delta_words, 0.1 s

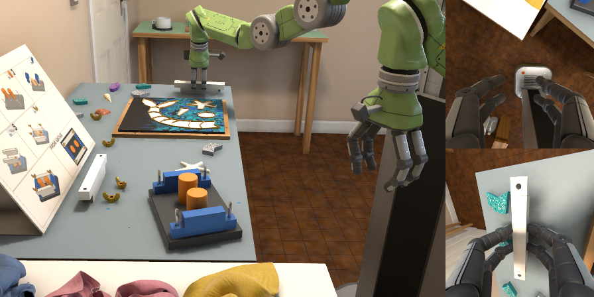R -70 462 1623, 0 94 34, 1 34 -94, 17, tips 18 -15 146, 18 18 147, -18 17 146, -18 -16 146. L 279 344 695, 0 100 0, -53 0 85, 51, tips 18 34 147, 18 -34 147, -18 -34 147, -18 34 147. Base. Camera 500, 1 40 91, 100 -3 0

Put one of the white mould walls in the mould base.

R left 5 up 30 near 11 ccw 3 close 15t500518491i500472486m500475488r500523489 L right 0 tipaway 0 open 1t500500500i500500500m500500500r500500500 B500500500
